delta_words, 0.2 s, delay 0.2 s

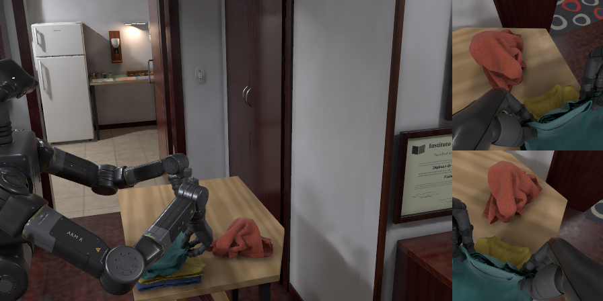R -137 719 1319, -58 78 23, 81 54 21, 2, tips 14 35 126, 22 51 126, 1 51 125, -13 47 122, -27 49 109. L -171 720 1441, -40 77 -49, -81 -55 -21, 0, tips 15 -36 126, 23 -50 126, 4 -52 127, -13 -47 122, -28 -49 109. Base. Camera 834, -1 30 96, 100 3 0

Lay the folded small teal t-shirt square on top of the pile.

R right 11 down 31 away 3 tipnear 1 tipleft 6 close 2t506546476i496474487m504488494r500500500l500501500 L right 11 down 32 away 3 tipnear 1 tipleft 6 open 1t502474491i497512495m500509495r500500500l500499500 B500500500
